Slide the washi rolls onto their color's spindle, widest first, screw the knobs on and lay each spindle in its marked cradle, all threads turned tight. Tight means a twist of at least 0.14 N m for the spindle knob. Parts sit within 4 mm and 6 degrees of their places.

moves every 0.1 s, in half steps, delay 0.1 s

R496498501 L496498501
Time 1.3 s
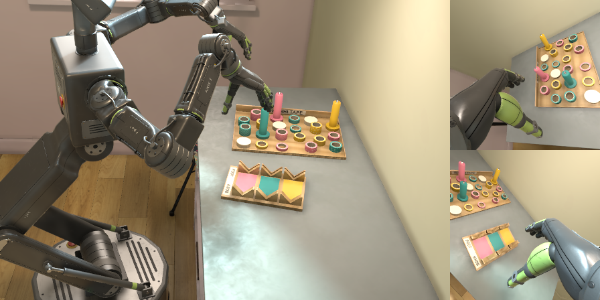C535 R523695577499600500593500537096t515488623i521606624m504606625r487607622l472604602e475692512 L517710687499600500408499462096t515512623i521394624m504394625r487393622l472396602e447686733

R496492501 L496492501
R498480500e500482500 L498480500e502482500
R499462502e500464498 L498464500e500464500
R497450503e500454500 L498450500e500452500
R496444501e503452503 L497444503e501452498
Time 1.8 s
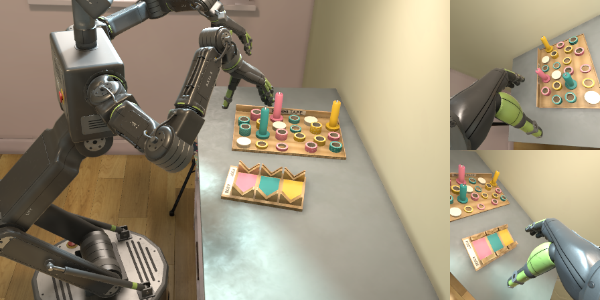C535 R523689577499600500593501537096t515488623i521606624m504606625r487607622l472604602e475688512 L517705687499600500408499462096t515512623i521394624m504394625r487393622l472396602e447681733

R496446501e503454503 L496446501e501454498
R496454501e500458500 L496456501e500458498
R498462500e500464498 L498464500e500464500
R498464500e498464499 L498464500e500464500
R496470501e497468497 L498470500e500468502
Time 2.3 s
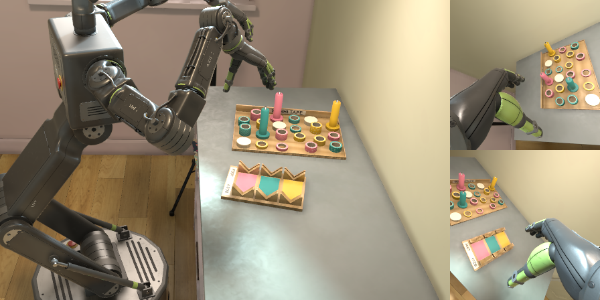C535 R523676577499600500593501538096t515488623i521606624m504606625r487607622l472604602e475674513 L517691687499600500408499462096t515512623i521394624m504394625r487393622l472396602e447667733

R496484501e495480497 L496484501e500482502
hold
R496498501
hold
L497496503
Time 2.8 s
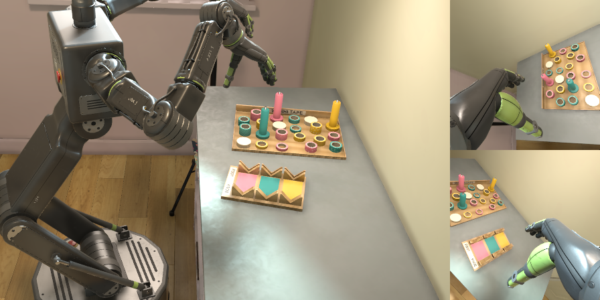C535 R523675577499600500593501537096t515488623i521606624m504606625r487607622l472604602e474671512 L517690687499600500408499462096t515512623i521394624m504394625r487393622l472396602e447665733

hold
B500501496
B500504488
B500507479
B500510471
B501513462
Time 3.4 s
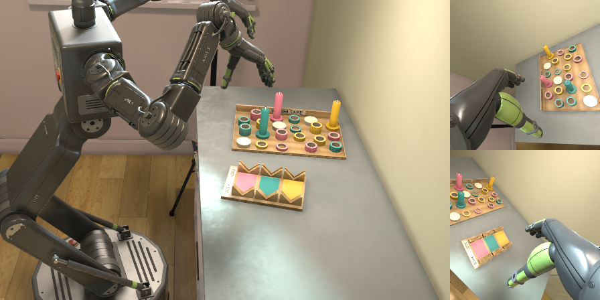C535 R520675573499600500594501533096t515488623i521606624m504606625r487607622l472604602e467671511 L519690683499600500406499466096t515512623i521394624m504394625r487393622l472396602e451665733

B501516454
B501519447
B501521440
B502522435
B502524430
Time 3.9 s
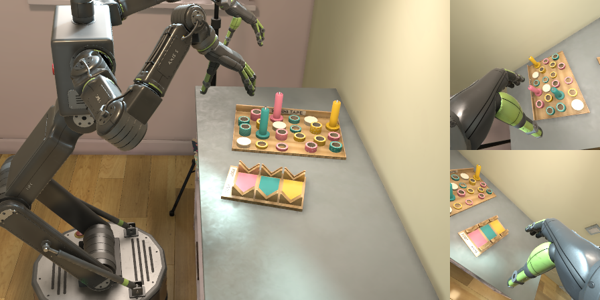C535 R506675562499600500599501517096t515488623i521606624m504606625r487607622l472604602e446671510 L525690671499600500402499482096t515512623i521394624m504394625r487393622l472396602e466665731

B502525425
B503526423
B503527420
B502528419
L499498502 B502528418
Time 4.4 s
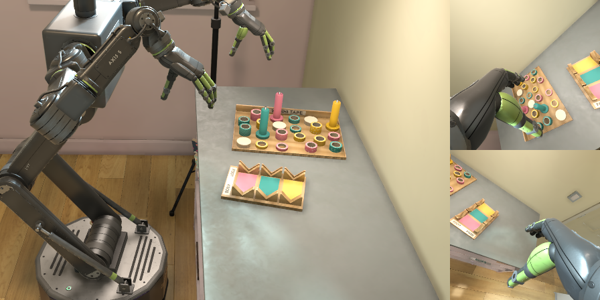C535 R481675548499600500599501488096t515488623i521606624m504606625r487607622l472604602e408671515 L530690648499600501401499511096t515512623i521394624m504394625r487393622l472396602e490665722

B503528419
B503527421
B502525424
B502524428
B502523432
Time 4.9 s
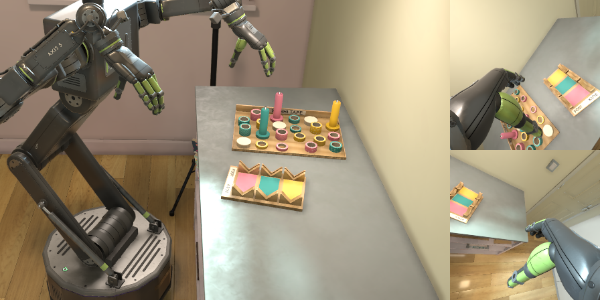C535 R452674543500600500591501459096t515488623i521606624m504606625r487607622l472604602e372671533 L527690623499600501408499540096t515512623i521394624m504394625r487393622l472396602e511665706

B501521439
B501519445
B501517451
B501514459
B501511467
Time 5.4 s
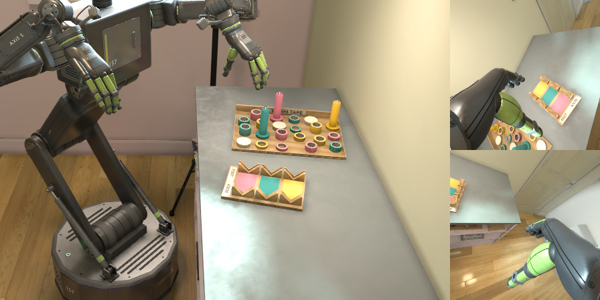C535 R428674544500600501580500439096t515488623i521606624m504606625r487607622l472604602e349671553 L520690605499600501420499560096t515512623i521394624m504394625r487393622l472396602e524665689

B500508476
B500505485
B500502494
hold
hold
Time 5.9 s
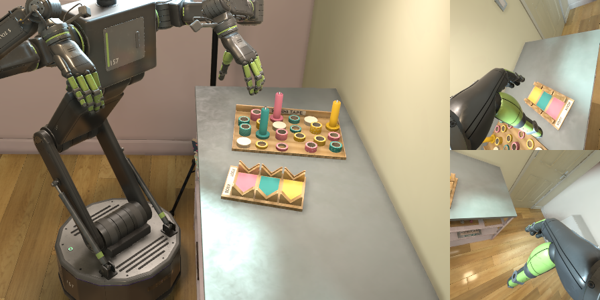C535 R421674546500600501574501433096t515488623i521606624m504606625r487607622l472604602e341671561 L517690599500600501425499566096t515512623i521394624m504394625r487393622l472396602e527665683

hold
Li501500500r500507501l500501500
Li502500500m501500500r500533498l502518507
Lm502500500r502561474l505549500
Li502500500r502555453l507562474
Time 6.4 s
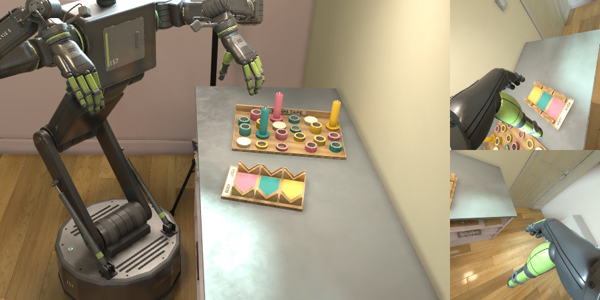C535 R421675546500600501575501433096t515488623i521606624m504606625r487607622l472604602e342671561 L517690599499600501425499566096t515512623i522395624m504394625r487405623l472400604e527665683

Lr504530452l505543455
Lr502507473l503515461
Lr500501491l501500480
Lr500500494
Ll501500497
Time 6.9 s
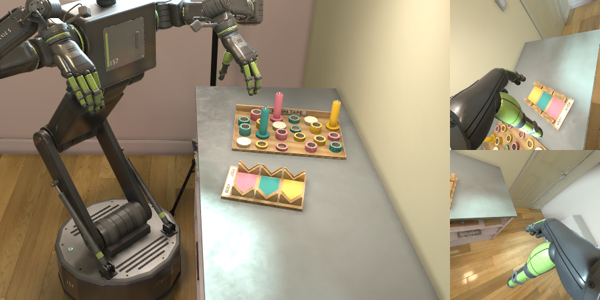C535 R421675546500600501575501433096t515488623i521606624m504606625r487607622l472604602e342671561 L517690599499600501425499566096t515512623i524395624m506394625r490460570l478461563e527665683

L496500501499502502500r500500498
L489506498499502506500r500500499l500500499
L481512498499504513500
L474516496496508517500e502510501
L466520494495510524500e502512501
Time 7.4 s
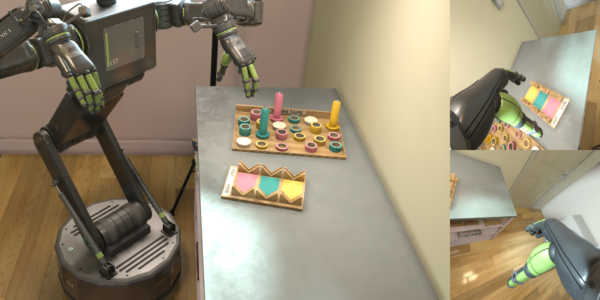C535 R421675546500600501575501433096t515488623i521606624m504606625r487607622l472604602e342671561 L515691599495600501426495567096t515512623i524395624m506394625r490460566l479461560e528666683

L457524492495510530500e504524501
L448524490492510537500e504526499
L442522489491510541500e504530501
L434518491491510547500e505534505
L428512492490510554500e505538505
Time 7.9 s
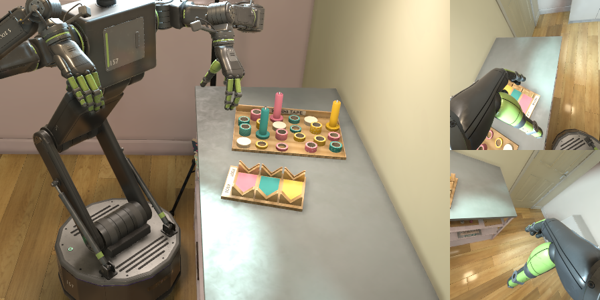C535 R421675546500600501575501433096t515488623i521606624m504606625r487607622l472604602e342671561 L499698595461592497438477575096t515512623i524395624m506394625r490460566l479461560e529674684

Re500500500 L424502493489508560500e503540503
L422492494491504566500e504542507
L425480495490502572500e502550508
L433462493490498578500e500552508
L447450494491494582500e498554511
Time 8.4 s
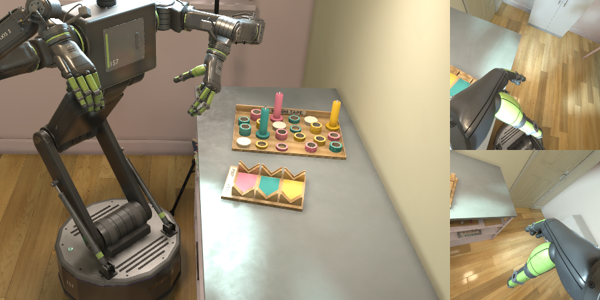C535 R421675546500600501575501433096t515488623i521606624m504606625r487607622l472604602e342672561 L478696592419558493461455580096t515512623i524395624m506394625r490460566l479461560e530684685

L464442494494490588500e497558513
L486432493495486592500e495558515
L512428489498482595500e494556520
L537426489502480596500e492554520
L550414494500480597500e490552519
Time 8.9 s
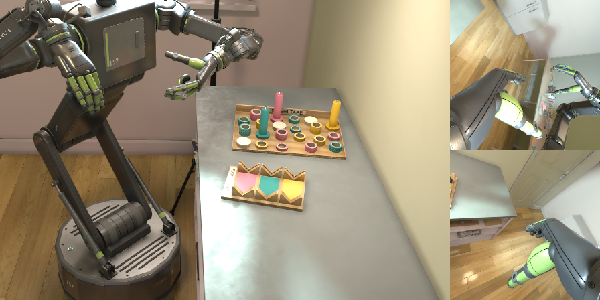C535 R421675546500600501575501433096t515488623i521606624m504606625r487607622l472604602e342671561 L471677588404480480496441581096t515512623i524395624m506394625r490460566l479461560e529698690

L563404504500482595500e490546517
L580410508502484594500e492536516
L597430510506484595500e490538517
L609456509510484594500e488540517
L615484508516486593500e486540518
